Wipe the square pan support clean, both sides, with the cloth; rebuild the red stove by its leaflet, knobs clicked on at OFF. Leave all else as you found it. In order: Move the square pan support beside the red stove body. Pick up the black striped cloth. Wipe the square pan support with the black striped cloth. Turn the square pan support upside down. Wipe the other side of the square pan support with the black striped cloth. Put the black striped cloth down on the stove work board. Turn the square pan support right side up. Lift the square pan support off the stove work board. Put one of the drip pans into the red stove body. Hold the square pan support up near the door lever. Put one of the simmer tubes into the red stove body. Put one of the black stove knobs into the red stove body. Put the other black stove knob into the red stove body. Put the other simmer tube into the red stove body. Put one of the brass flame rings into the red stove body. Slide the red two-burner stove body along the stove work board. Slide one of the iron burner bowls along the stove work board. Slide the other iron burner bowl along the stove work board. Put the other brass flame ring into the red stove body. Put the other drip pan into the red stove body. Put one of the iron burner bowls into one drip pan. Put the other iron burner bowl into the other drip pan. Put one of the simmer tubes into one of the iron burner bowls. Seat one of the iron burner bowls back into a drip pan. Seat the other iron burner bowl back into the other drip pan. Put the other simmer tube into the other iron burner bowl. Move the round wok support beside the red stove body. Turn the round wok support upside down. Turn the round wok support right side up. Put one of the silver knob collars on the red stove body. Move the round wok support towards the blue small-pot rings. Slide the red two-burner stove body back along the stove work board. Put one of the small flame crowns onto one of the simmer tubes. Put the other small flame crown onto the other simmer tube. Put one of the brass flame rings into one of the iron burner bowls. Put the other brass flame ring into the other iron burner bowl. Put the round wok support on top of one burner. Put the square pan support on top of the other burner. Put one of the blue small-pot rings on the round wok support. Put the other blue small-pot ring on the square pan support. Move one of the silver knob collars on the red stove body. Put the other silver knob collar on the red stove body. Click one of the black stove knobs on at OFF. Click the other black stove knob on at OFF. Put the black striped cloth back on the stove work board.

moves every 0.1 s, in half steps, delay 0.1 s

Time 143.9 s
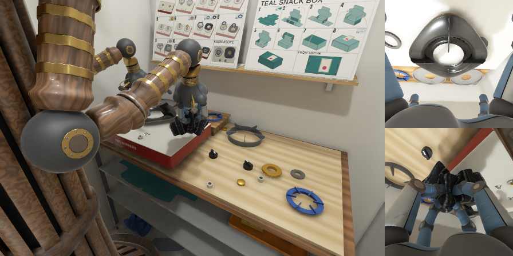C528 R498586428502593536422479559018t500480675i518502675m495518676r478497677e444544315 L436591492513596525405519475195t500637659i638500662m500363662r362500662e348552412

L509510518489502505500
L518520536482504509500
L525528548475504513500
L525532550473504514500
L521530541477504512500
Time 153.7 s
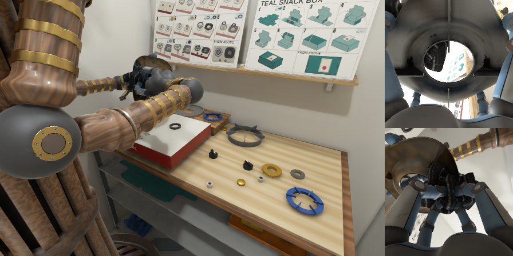C528 R449557444431510572474404489017t500485672i518505675m495521679r478500677e442538306 L455562469580487441493595470195t500627668i628501667m501374668r375501668e349548422

R508580507 Li431499514m499568513r567499513
R519574520
R532566531 Lt500452514i433499514m500566513r566499513
R540556543
R544546551
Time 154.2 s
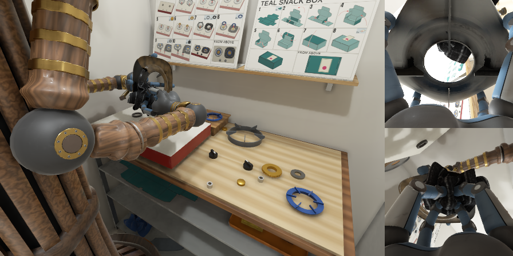C528 R453577447431509572475404488017t500485672i518505675m495521679r478500677e444543314 L455562470580489441492596472195t500628667i628502667m500375668r374501668e349548423

R546532560
R545522562
R545512567
R542500569
R539484568
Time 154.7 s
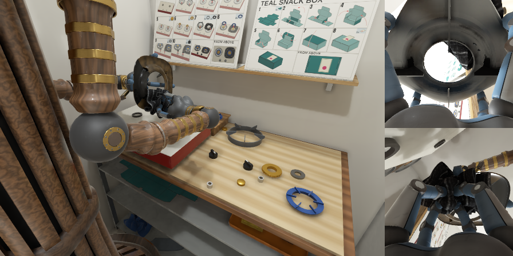C528 R466585463431510571475404488017t500485672i518505675m495521679r478500677e452552333 L456562470580489441492595471195t500628668i628501667m500374668r374501668e349548422

R537468564
R530450559
R524438551 Lt500452513i432499513m500568513r568499513
R517424543
R512420532
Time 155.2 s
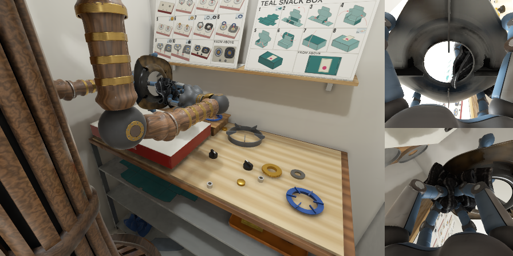C528 R476577478431510571474404489017t500485672i518505675m495521679r478500677e457556350 L456562470581489442492595471195t500627668i627500667m499373668r374501668e348549421

R504416525
R494416519 Lt500453513i433500513m501567513r567499513
R486416507
R478416496
R469422480
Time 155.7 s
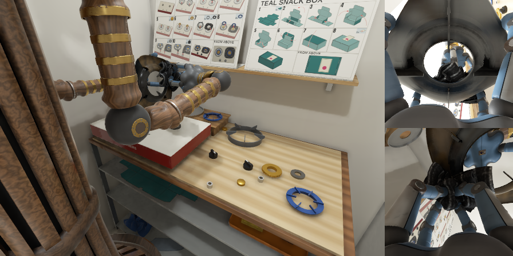C528 R477556484431511572474404490017t500485672i518505675m495521679r478500677e458556354 L456561470581488442493595470195t500627669i628500667m500373668r374500668e348549421

R461426468
R452436455 Li433499514m498567514r565503512
R449446445m505451455 Lt500455512i434499514
R446454438 Lm496566515
R441460433r549502458 L502510499t500452512i426498515m492573514r567509510
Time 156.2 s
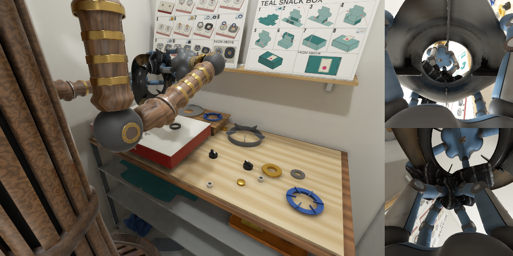C528 R469541475432513572473404492017t500483673i518503675m495520678r478498677e455554343 L455560469580486442497596473195t500625670i632502665m508371666r379491670e348549421

R436470432t500528480e482474417 Lt500452511m490574514r567511508
R440484439 Lt500514499i526497498m492488501r463507498
R444488448 L504504495t500533494i546496492m490460494r444504493
R459490463 Lt500541486i554495483m490448485r436504482
R482496482 Lt500525488i537496482m495464482r458501478
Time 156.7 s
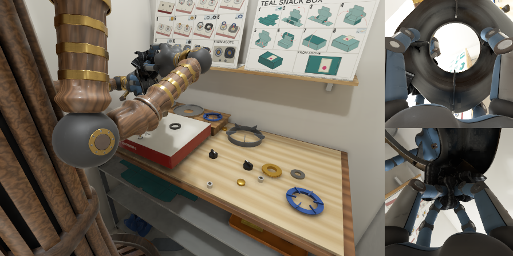C528 R455535459432511572473404490016t500483673i518503675m494519678r478497677e449547321 L455562469580486442495595470187t500605680i603502680m501398681r399500681e349548421

Lt500506497i509499495m498478486r489500493
R499500498501498502500 Lt500495502i491501504r510499504
Lt500493503i486501507m502508504r516499509
Lt500495502i491501504m503516509r512499506
Lm503515509
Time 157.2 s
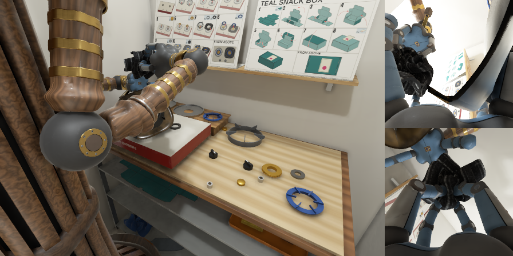C528 R453535457431510572475404489016t500483673i518503675m494519678r478497677e448546319 L456562470580488442492595470195t500622672i624500671m497364664r374500670e349548422

Lt500497501
hold
L497498499m500502500
Lm500501500
hold
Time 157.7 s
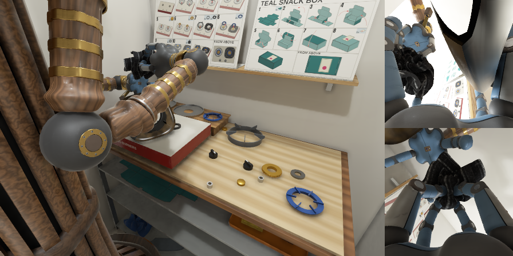C528 R453535457431510572475404489016t500483673i518503675m494519678r478497677e448546319 L456562469580488442493595470195t500619673i621500673m500380673r380500673e349548422

hold
hold
Lt500501500
hold
hold
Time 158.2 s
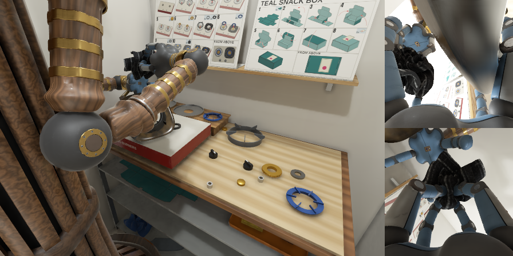C528 R453535457431510572475404489016t500483673i518503675m494519678r477497677e448546319 L456562469580488442493595470195t500619673i621500673m500380673r380500673e349548422

hold
hold
hold
hold
hold
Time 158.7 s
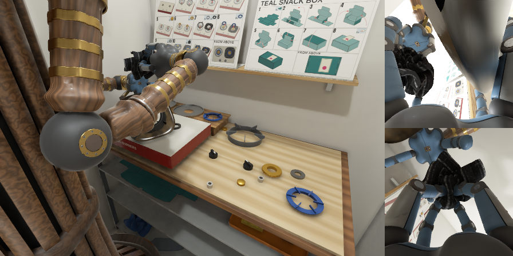C528 R453535457431510572475404489016t500483673i518503675m494519678r477497677e448546319 L456562469580488442493595470195t500620673i621500673m500380673r380500673e349548422

R504498494
R512496487 Lt500499500
R521496480
R533496472
R544494464
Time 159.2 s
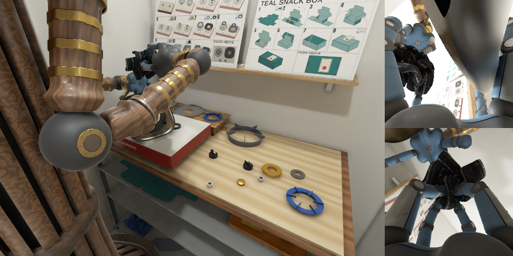C528 R456535455431510572475404489016t500483673i518503675m494519678r477497677e448546318 L456562469580488442493595470195t500620673i621500673m500380673r380500673e349548422

R551492458
R552492457500500500500
R554496457499500498500
R554508457495504496500
R554522457492508493500
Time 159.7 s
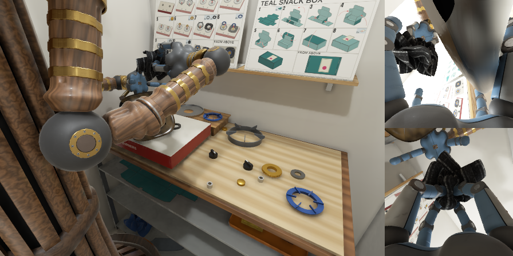C528 R470534444432511572474404490016t500483673i518503675m494519678r477497677e448546319 L456562469580488442492595470195t500619673i621500673m500380673r380500673e349548422

R555538454486512487500
R555550454482516482500
R555558454478520480500m506453457
R553562455477522478500
R554564457477522476500 Lt500501500
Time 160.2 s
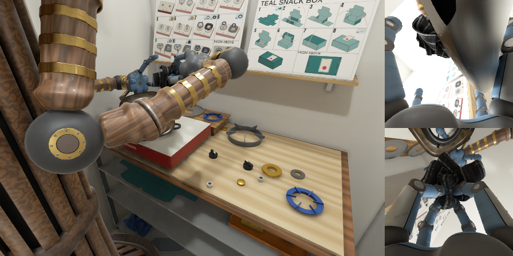C528 R486546433444530577461408507016t500482674i518502675m494518677r478497678e446543314 L456562469580488442492595470195t500619673i621500673m500380673r380500673e349548422

R554566457475522477500e488478463
R554566457475524477500t500529479e500464444
R553564455477522476500e500464446
R547554460478520480500m505455459 Lt500499501
R537546467482518482500
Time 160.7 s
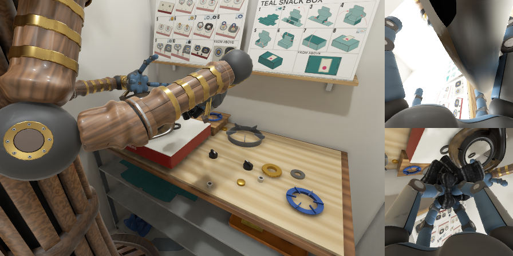C528 R502565421468556576447422535017t500481674i518501674m495517676r478496678e444536303 L456562469580488442492595470195t500621673i621500673m500380673r380500673e349548422

R523532479486512487500e491488482
R513518486491508491500e502486479 Lt500499500
R507508492495506496500e503490485
hold
R498498496499502498500
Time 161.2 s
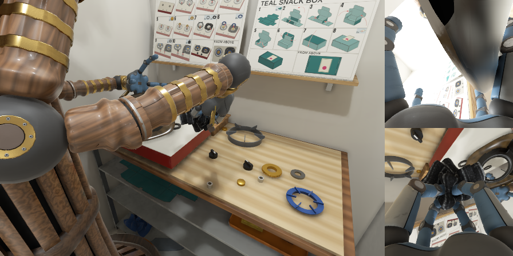C528 R510573416481566572444432548017t500481675i518501674m494517676r478496678e443533298 L456562469580488442493595470195t500620673i621500673m500380673r380500673e349548422

R497496499499502498500
R497498499
hold
hold
hold
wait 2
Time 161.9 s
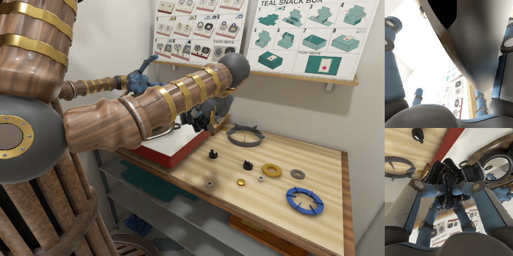C528 R510574416481567572444432548017t500481675i518501674m494517676r478496678e443533298 L456562469580488442492595470195t500620673i621500673m500380673r380500673e349548422

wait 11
L497500499501500502500
L496504502503500505500
L496508502506500508500
L496510505509500513500
L495514507511500517500
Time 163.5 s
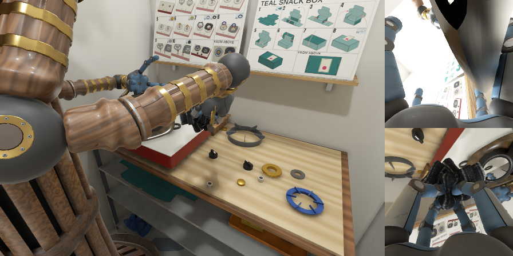C528 R510574416481567572444432548017t500481675i518501674m494517676r478496678e443533298 L456563470581492441489595472195t500620673i621500673m500380673r380500673e349548422

L493516508512500519500
L495518507513500520500
L495518507513500520500
L495518507514500518500
L495518507514500520500
